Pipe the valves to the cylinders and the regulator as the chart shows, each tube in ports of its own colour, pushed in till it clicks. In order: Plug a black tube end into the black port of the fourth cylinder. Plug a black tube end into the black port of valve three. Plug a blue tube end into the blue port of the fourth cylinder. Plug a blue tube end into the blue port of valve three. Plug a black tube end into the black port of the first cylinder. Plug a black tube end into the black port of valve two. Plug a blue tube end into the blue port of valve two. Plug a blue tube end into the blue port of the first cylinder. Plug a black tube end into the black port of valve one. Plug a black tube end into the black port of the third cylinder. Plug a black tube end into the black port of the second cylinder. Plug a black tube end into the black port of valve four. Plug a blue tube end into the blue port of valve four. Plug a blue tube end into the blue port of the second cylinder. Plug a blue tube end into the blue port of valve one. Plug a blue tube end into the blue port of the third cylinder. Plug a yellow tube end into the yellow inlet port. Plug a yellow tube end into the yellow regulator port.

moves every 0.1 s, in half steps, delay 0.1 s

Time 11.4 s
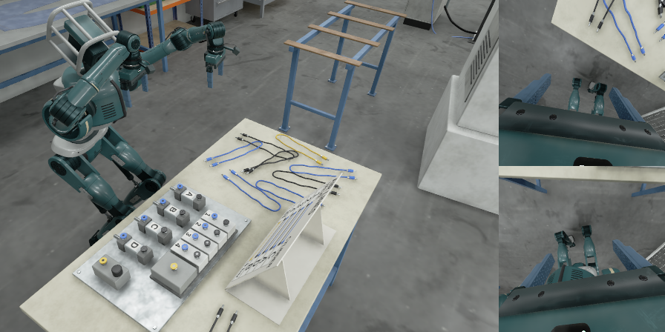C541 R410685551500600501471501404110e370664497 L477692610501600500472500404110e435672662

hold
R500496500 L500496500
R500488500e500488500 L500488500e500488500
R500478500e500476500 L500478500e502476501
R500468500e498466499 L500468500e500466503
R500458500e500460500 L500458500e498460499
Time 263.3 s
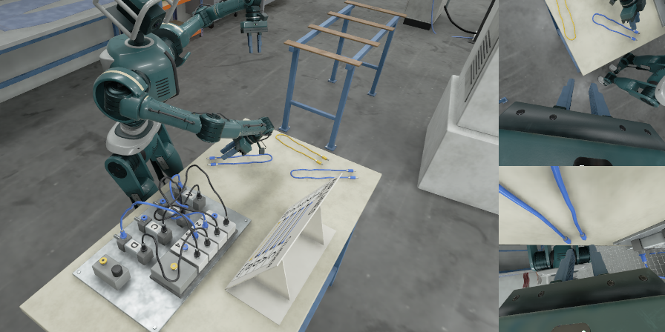C541 R487745546424564489515500401028e480679503 L519674645513592463406500467029e455659699

R463522488498492499500
R457530486500490500500
R468532489499492502500
R485530496499496502500
R496524499500498500500
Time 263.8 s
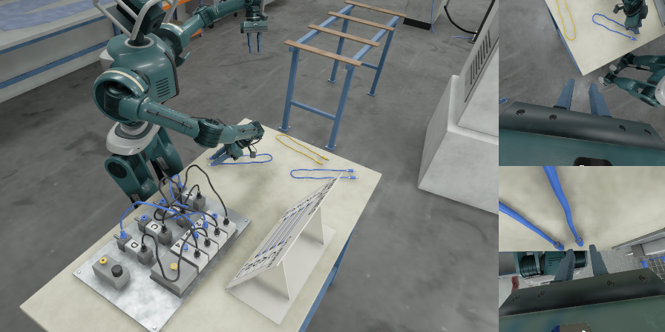C541 R479753543425564483522499402028e479682500 L519674645513592463406500467029e455659699

R500516500
R500508500
hold
hold
R500500500500500500472
hold
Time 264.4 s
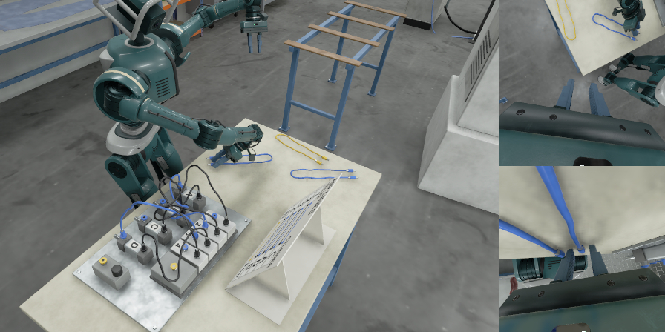C541 R479755543425564483522499403027e479684501 L519674645513592463406500467029e455659699

hold
hold
hold
hold
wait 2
R500486500 L500500500500500500507
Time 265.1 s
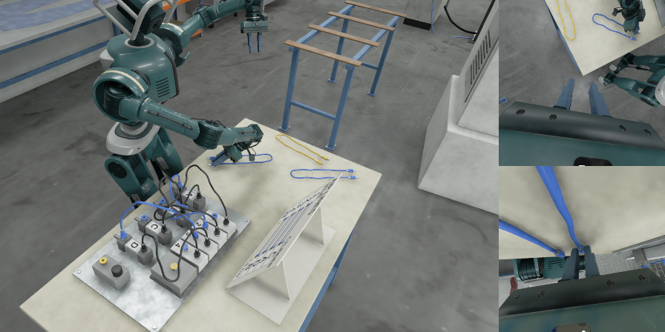C541 R479755543425564483522499403011e479684501 L519674645513592463406500467029e455659699

R501470498 L500502497
R506448492500506500500 L498508483497504500500
R515430484500512500500e500454462 L494518462496506499500
R528416471501522498500e497446449 L491534431494510498500
R536410462501530498500e492446443 L488546409491514498500
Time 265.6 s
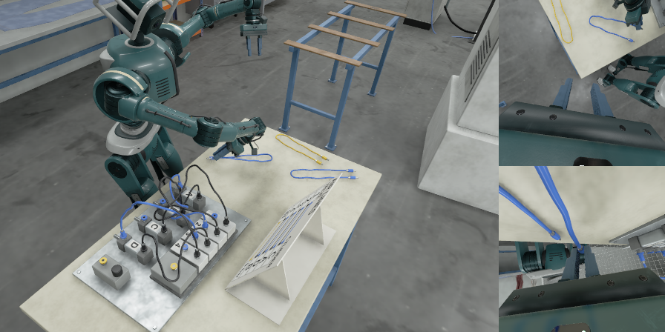C541 R482740540425565490513499401011e479674492 L518678637512591460404500471036e456659699

R539410457501532498500e487446443 L486550399488518498500
R542412457501532498500 L486550396487518497500
R543410455500534497500 L485552394487518497500
R545408454498536499500 L486554392486518499500
R546404452500536497500 L486556389486518499500
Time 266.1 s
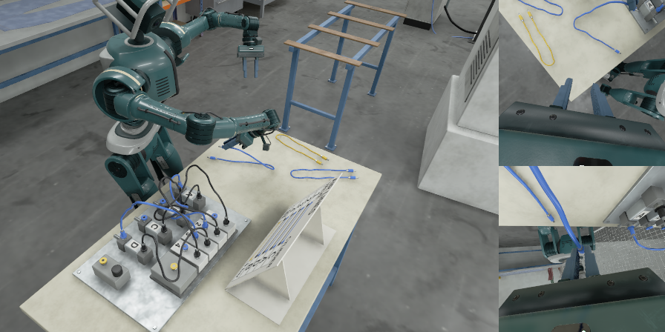C541 R494715528427567514481500402011e474661478 L514692609506586449401500488036e466661695

R543408455500534497500 L485556391486516499500
R538412459498532499500e482456478 L485552394486516499500e558516459
R532418467498530499500 L486550402488516498500
R521426481498524499500 L490548413491512498500
R508434493501518498500 L489548417493508499500
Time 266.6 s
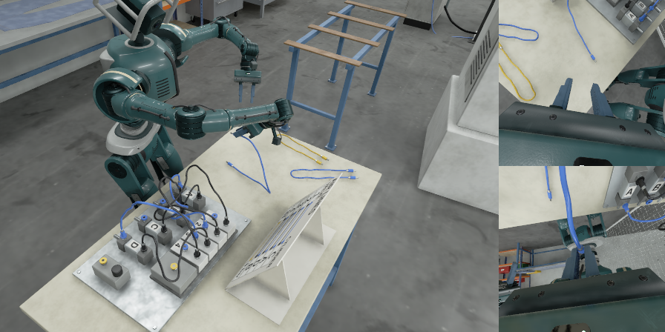C541 R503692518435569533454499411011e469651472 L511706582499580440400500502036e481666683

R495442506500512500500 L490546423493508499500
R488446511500510500500 L492544427494506501500
R486448514500510500500 L492542433494506501500
R487452513500508500500e486470492 L493540435496506499500e535520453
R487450513498508499500 L491542434496506499500e531520448
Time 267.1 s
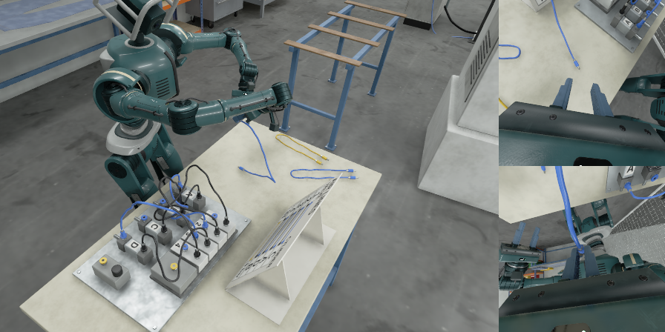C541 R501678521439569539445500416011e466644469 L508718562494577436400500509036e492673670

R487448513498510499500 L492544433496504499500e529524444
R487452513500510500500 L490542436494504501500
R488456511500508500500 L491536441496506502500
R493466509 L494528457497504500500
R495476506500504500500 L497520469498502499500
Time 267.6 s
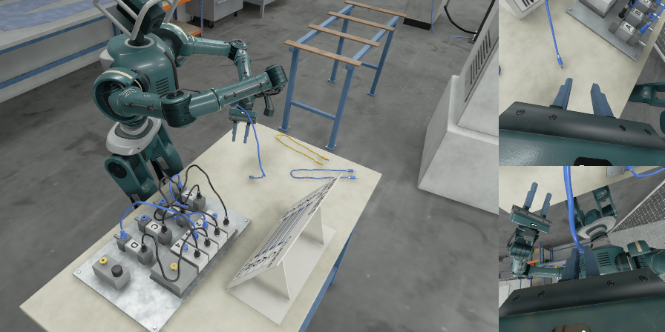C541 R498666524443570543440499420011e463638468 L506728546491575434401499513036e498680656

R498488503 L500510484
hold
R500500500
hold
hold
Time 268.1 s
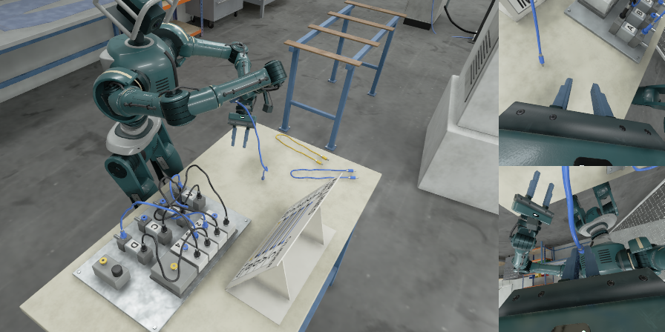C541 R498664524443570544439499421011e462637468 L506729544491574434401500514036e498680654

hold
hold
hold
hold
hold
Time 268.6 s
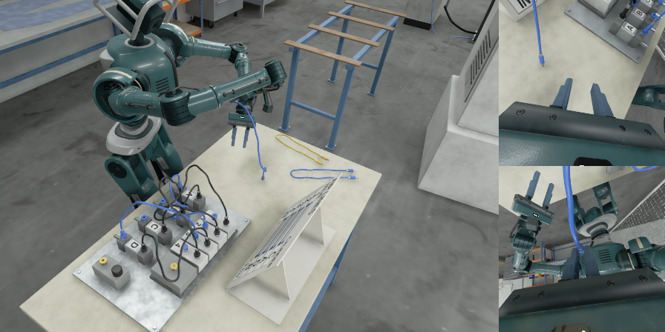C541 R498664524443570544439499421011e462638468 L506729544491574434401500514036e498680654

L515500497508502499500
L532502492517504498500
L554502484527506496500
L569506478536508493500
L573516469540508491500e526464390
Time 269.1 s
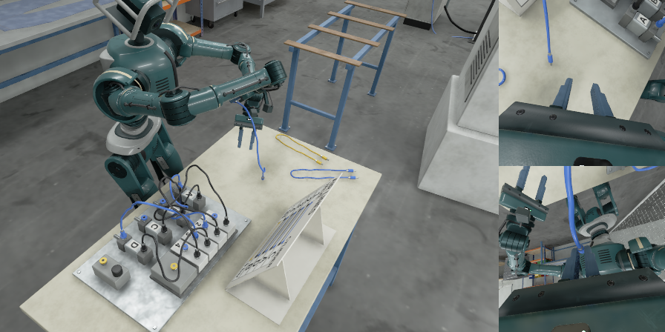C541 R498664524443570543439499421011e462637468 L517730541491586449402500518036e503676642

L570530461540508491500e515474379
L560544453535506492500e503490372
L551554449529506492500
L539556452525506492500
L526552454521504493500
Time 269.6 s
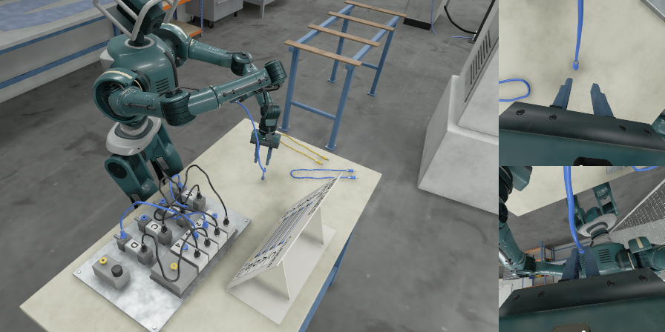C541 R498664524443570543439499421011e462638468 L532742529494597478403499524036e503675608

L513544464
L501538473
L498528483
L499518489500500497464
L499510494
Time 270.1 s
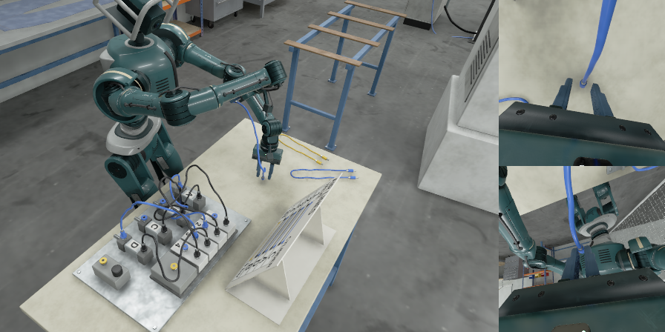C541 R498664524443570544439499421011e462638468 L533750523496598483403500525036e497679595

hold
hold
hold
hold
hold
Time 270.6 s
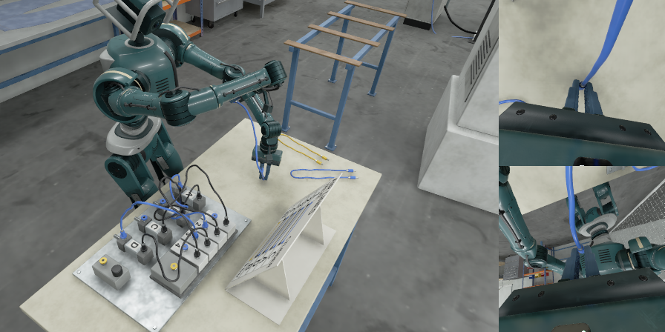C541 R498664524443570544439499421011e462638468 L533751522496598483403500525011e497680594

hold
R504502488495494493500 L500480500
R508504473490488484500 L497456500500496500500
R515506453482476471500 L492426501496484502500
R521510432475468457500e483470496 L482404503490470503500e529444557
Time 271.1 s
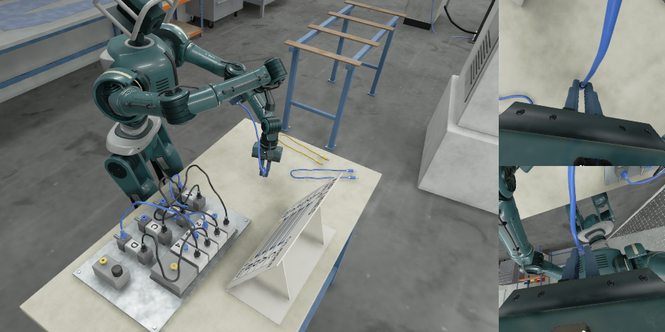C541 R499665519448579533446500416011e462636468 L532742522497598481402500520011e499675598

R527512422473462450500e467460487 L473398504483454502500e531438573
R528512417475460444500e454462474 L462402506479440501500
R529512413481458441500e441480455 L458402505478434498500
R531512407483456438500 L457398506478430495500
R532512405488456434500 L458396505478428493500
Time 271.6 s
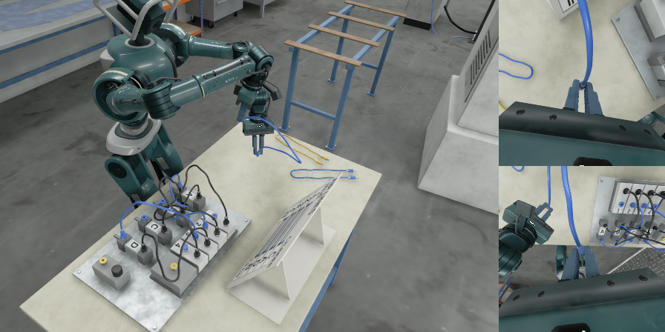C541 R507669496489599502482500402011e449630459 L523714524514593465406501467011e505658617

R532512405494456434500 L458398505478426490500
R530512408500458436500 L458400505480428487500
R529512416505460440500 L461406504484432485500
R531512417509458441500 L463406504485434483500e473422460
R528510417512460443500 L465410505488436483500e466422450
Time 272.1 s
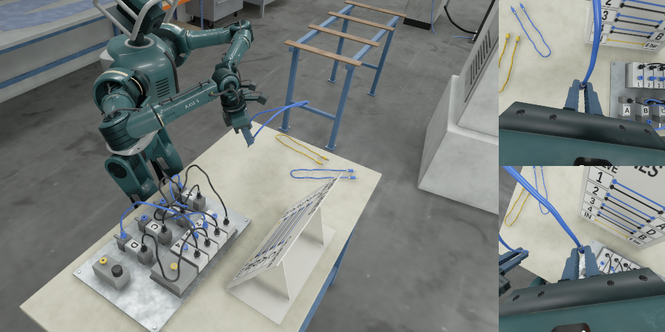C541 R515672472544589511522501402011e424646441 L511688525548582469445500417011e501638616

R521508432512470453500 L471428505491448485500
R513504454509480469500 L480452502496466489500
R508502481504490485500 L493478502499482494500
R504500495 L499492502
R502500501
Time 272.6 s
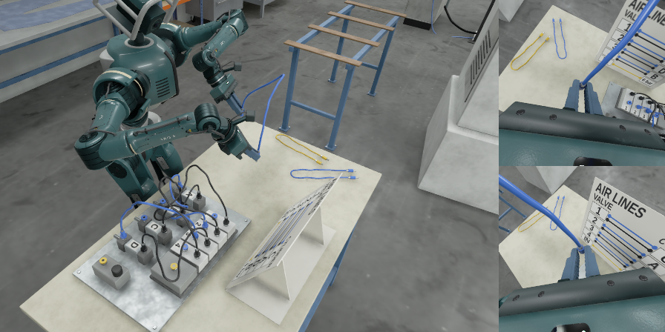C541 R518674461562575525538499408011e413654438 L507676526561577481470500404011e496629608

hold
hold
hold
L501502498
hold
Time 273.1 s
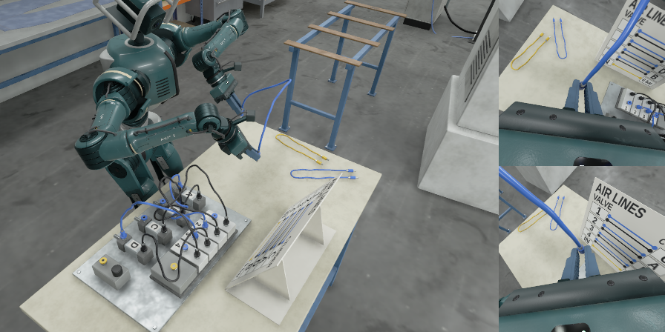C541 R518674461562575525538499407011e413654438 L507676526561577481470500405011e496629608

hold
hold
hold
B499499500
B497497501
B493493503
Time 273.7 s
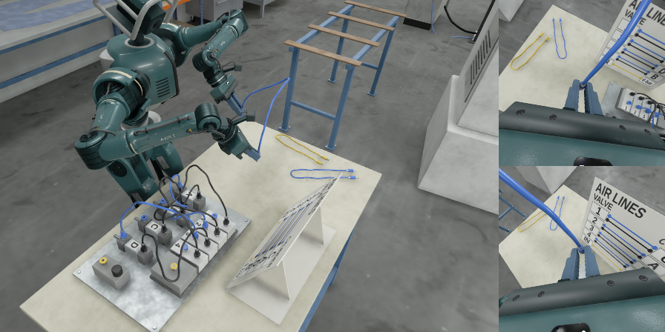C541 R518674461562575525538499407011e413654437 L507676526561577481470500405011e495629607

B489489505
B485485507
B482482508
B479479509
B476475510
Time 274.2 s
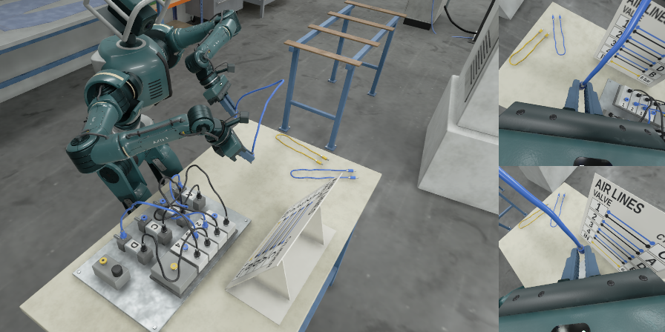C541 R512674458561575526540499408011e406654431 L499676522562577482472500404011e485629603

B474472512
B471470513
B469468514
B467466515
B465463516
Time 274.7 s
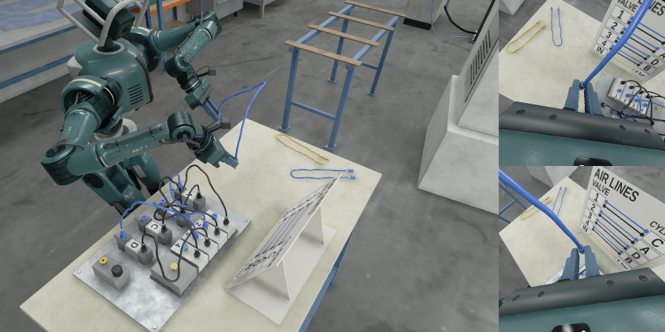C541 R499674451560575529544499410011e395654418 L483676514562577485477500403011e464629594

B463462516
B462461517
B462461517
B462460517
B462461517
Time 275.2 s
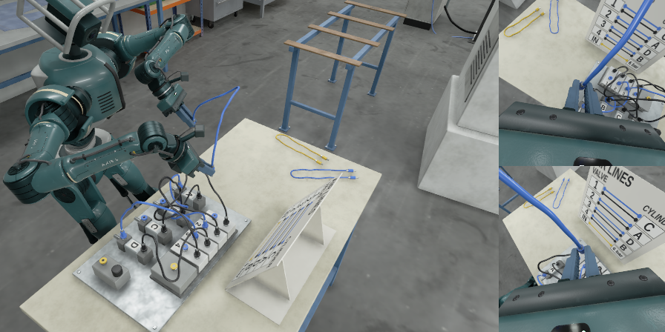C541 R483674440558575533550499413011e381654401 L463676502563577489483500401011e439629580

B463461517
B463462516
B464462516
B465464516
B467466515
